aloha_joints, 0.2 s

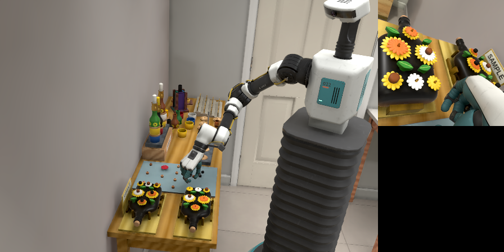R joints -28 50 107 24 -41 34, 341 -444 64, 0 1 -100, 99 -15 0, 11, tips 18 29 107, 17 66 108, 6 44 74, -10 40 66, -21 39 60. Torso joints 426. Base. Camera 1440 233 977, -75 -48 -45, -55 83 4
[-0.492, 0.866, 1.874, 0.422, -0.707, 0.589, 0.11, 0.018, 0.029, 0.107, 0.017, 0.066, 0.108, 0.006, 0.044, 0.074, -0.010, 0.040, 0.066, -0.021, 0.039, 0.060, 0.426, 0.000, 0.000, 0.000]

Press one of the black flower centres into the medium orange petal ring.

[-0.446, 0.764, 1.807, 0.304, -0.743, 0.669, 0.12, 0.017, 0.028, 0.107, 0.018, 0.065, 0.107, 0.006, 0.044, 0.074, -0.010, 0.040, 0.067, -0.021, 0.039, 0.060, 0.426, 0.000, 0.000, 0.000]
